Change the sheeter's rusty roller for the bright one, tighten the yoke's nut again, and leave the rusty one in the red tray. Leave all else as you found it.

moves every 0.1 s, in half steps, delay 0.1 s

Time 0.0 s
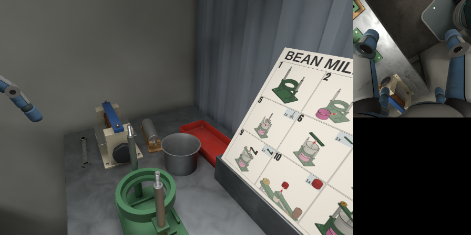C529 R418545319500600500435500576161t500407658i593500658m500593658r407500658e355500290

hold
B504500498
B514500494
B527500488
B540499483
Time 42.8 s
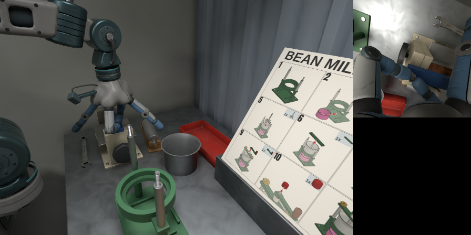C529 R459581377500600500487500599009t500486626i619500642m500514626r381500642e405499332

R500500500500388500500i493500505r507500505
R500500500500404500500i493500505r507500505
R500498500500446500500i494500504r507500505
Rt500502499i493500504r507500505
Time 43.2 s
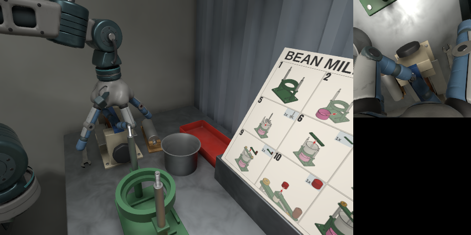C529 R459581377500600500424500565009t500486626i611500649m500514626r389500648e408499329

Ri494500504r507500504
Ri494500503
Rt500503498i495500503
Rr504500502
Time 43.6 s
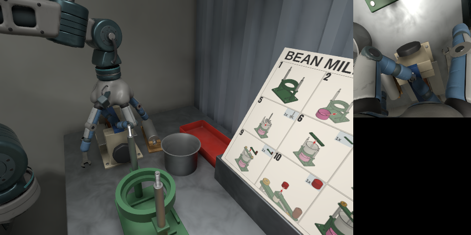C529 R459581377500600500423500563009t500486627i604500653m500514626r397500653e409499329

Ri496500502r505500502
R500498500
hold
R500496500
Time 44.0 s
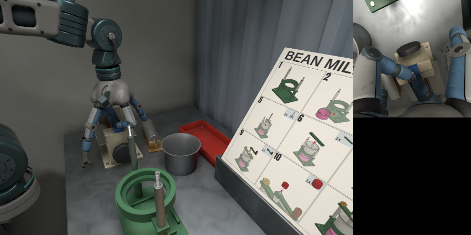C529 R459581377500600500423500563009t500486627i600500655m500514626r401500655e409499328

Ri498500500r501500501
R500496500
R500496500
R500496500
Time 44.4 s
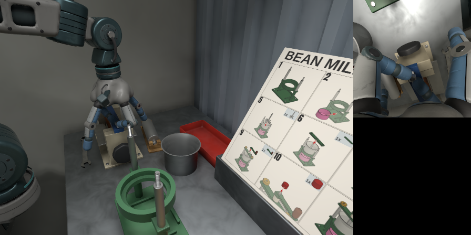C529 R459580377500600500423500564009t500486627i598500655m500514626r402500656e408499328

R500496500
R500494500
R500490500
R500488500
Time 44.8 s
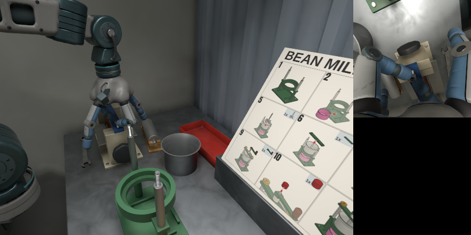C529 R459579377500600500423500564009t500486627i597500655m500514626r403500656e408499328

R500486500
R500490500
R500494500
hold
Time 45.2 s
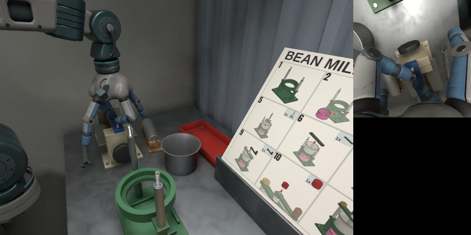C529 R459577377500600500423500564009t500486627i597500655m500514626r403500656e408499328

R500500500
hold
R496500499500506500500
R486500496500524500500
R477500494500540500500
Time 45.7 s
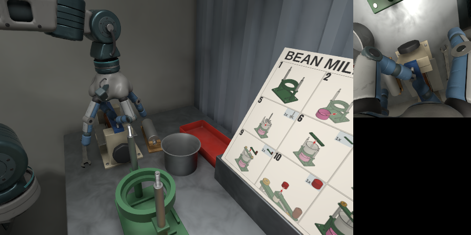C529 R459577377500600500424500565009t500486627i597500655m500514626r403500656e408499328

R470502495500552500500
R470508495500550500500
R478520497500532500500
R488526496500514500500
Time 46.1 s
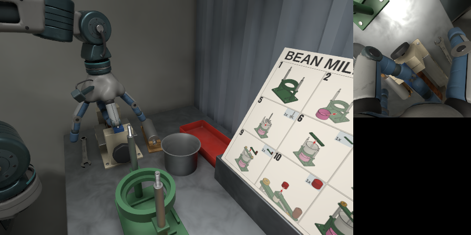C529 R453578376500600500449500586009t500486627i597500655m500514626r403500656e403499326

R496526497
R498520500
R500516500
R500512500t500502499m500498499
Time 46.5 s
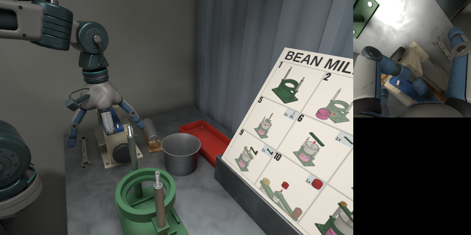C529 R452583376500600500455500589009t500486627i597500655m500514626r403500656e402499326

Rt500501500m500499500
R500502500t500498500m500502500
Rt500496499m500504499
Rt500496499
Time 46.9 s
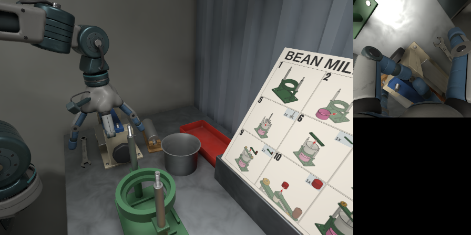C529 R452584376500600500455500589010t500486627i597500655m500515627r403500656e403499326

hold
Rt500498501i512500494m500501501r487500493
Ri520500489m500501501r481500488
Ri517500490r481500487
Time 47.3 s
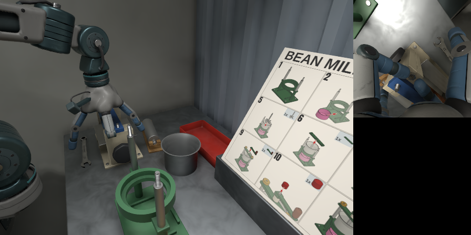C529 R452584376500600500455500589018t500482627i599500654m500518626r400500655e403499326

Ri514500490r487500490
Ri510500492r491500493
hold
Ri504500496r496500496
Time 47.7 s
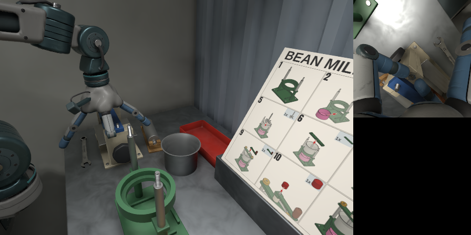C529 R452584376500600500455500589019t500481627i619500642m500518627r381500642e403499326

hold
R500488500r498500498
R500476500i501500499r499500500
R500460500
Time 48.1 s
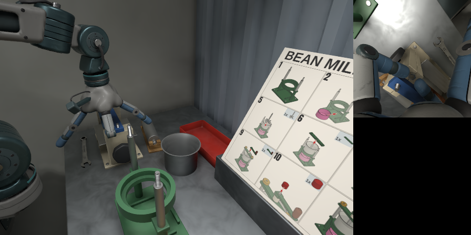C529 R452583376500600500455500589019t500481627i623500639m500518627r377500638e402499326

R500448500
R500448500
R500458500
R500476500
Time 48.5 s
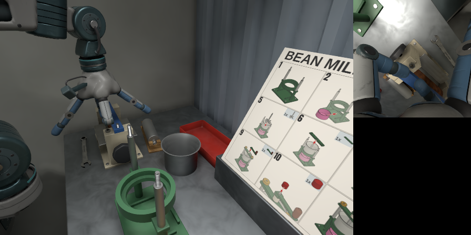C529 R452574376501600501455500589019t500481627i624500638m500519627r376500638e401500324

hold
Rr500500499
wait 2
Rt500499502i499500500m500502502r501500500
Rt500488516i494500505m500513516r506500505
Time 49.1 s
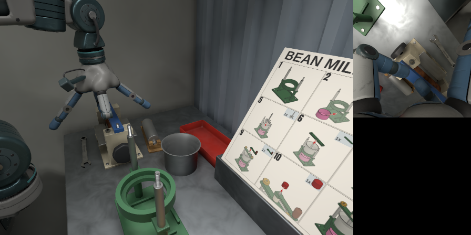C529 R451571376500600500455500589019t500481627i624500638m500519627r376500638e401500324

Rt500465529i483500512m500539531r517500512
Rt500441527i475500516m500562528r525500516
Rt500442513i476500514m500557515r524500514
Rm500537503
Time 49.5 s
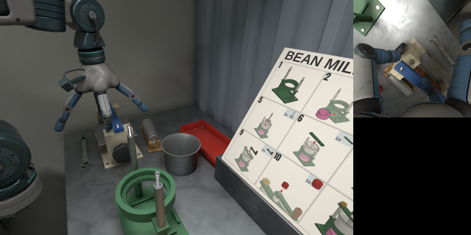C529 R451571376500600500455500589086t500446657i610500649m500552656r390500649e401500324

Rt500484498i492500504m500521498
Rt500493499
hold
R500500502t500509499i489500500m500491499r511500500
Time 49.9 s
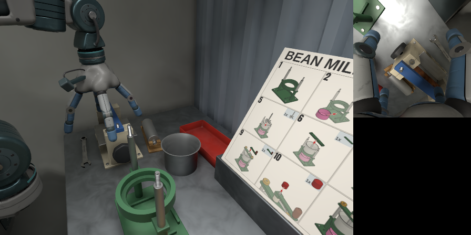C529 R451571376500600500455500589161t500408658i594500657m500592658r406500657e401500324

R499498504500496500500t500512499i487500500m500488499r513500500
R501498508500492500500t500510499i488500500m500490499r512500500
R500500510500488500500t500511500i489500500m500490500r512500500
R498500512500486500500t500513500i488500500m500488500r512500500
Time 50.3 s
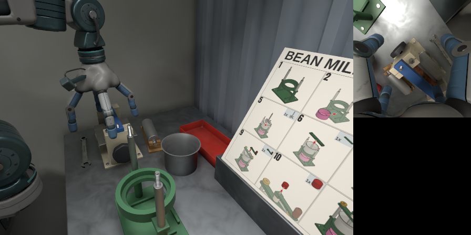C529 R451570376500600500452500588146t500418657i582500658m500582658r418500657e401500325

R498498514500484500500t500512500i489500500m500488500r512500500
R500498516500482500500t500512500i489500500m500489500r512500500
R499498518500478500500t500510500i489500500m500489500r512500500
R499498520500476500500t500505500i491500500m500490500r505500500
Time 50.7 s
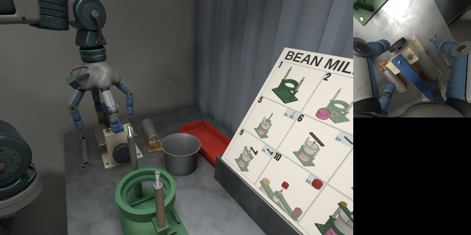C529 R451570379500600500442500582118t500433657i569500658m500570658r431500657e403499326

R499498520500476500500t500504500i496500500m500496500r505500500
R499500520500476500500t500501500r502500500
R497500520500476500500t500505500i494500500m500495500r508500500
R497498520500476500500t500501500i498500500m500498500r502500500
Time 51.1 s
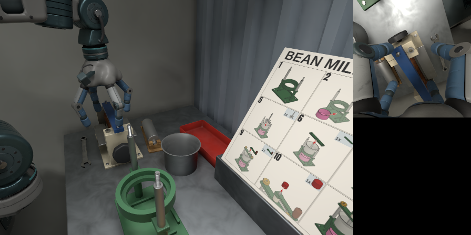C529 R451570384500600500429500570104t500439657i562500658m500562658r438500658e405499329

R497498522500474500500
R499498522500474500500r498500500
R499498520500476500500
R499498520500476500500
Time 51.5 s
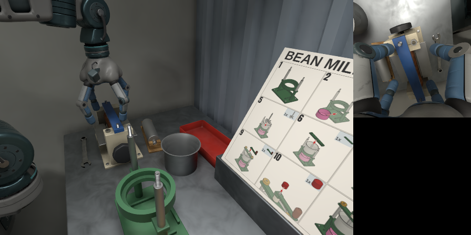C529 R451570388500600500417500555100t500441657i559500658m500560658r441500658e407499331

R499498518502478500500
R498498516502480500500
R498498514500482500500
R498498514500484500500
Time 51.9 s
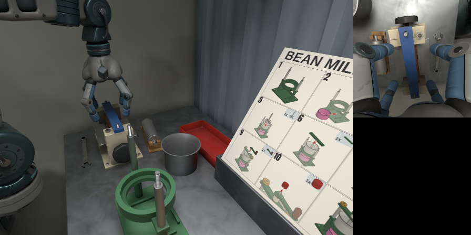C529 R450569392500600500409500541100t500441657i559500658m500560658r440500658e408499334

R500500512500488500500
R501500506500492500500
hold
hold
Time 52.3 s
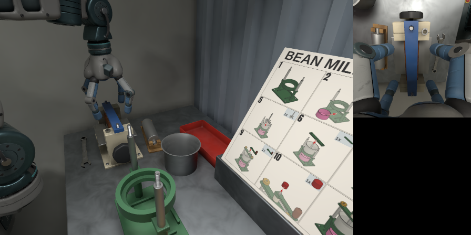C529 R450569394500600500405500532100t500441657i559500658m500560658r440500658e409499336

hold
R500504500t500510500i491500500m500491500r509500500
R500510500t500512500i488500500m500488500r512500500
R500516500t500512500i488500500m500488500r512500500
R500518500t500512500i488500500m500488500r512500500
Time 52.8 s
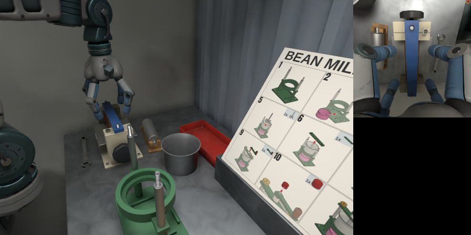C529 R450570395500600500405500532086t500448658i553500658m500553658r447500658e409499336

R500522500t500501500i498500500m500498500r502500500
R500524500t500506499i490500498m500489498r510500498
R500522500t500504500i494500500m500494500r505500500
R500518500i495500500r505500500
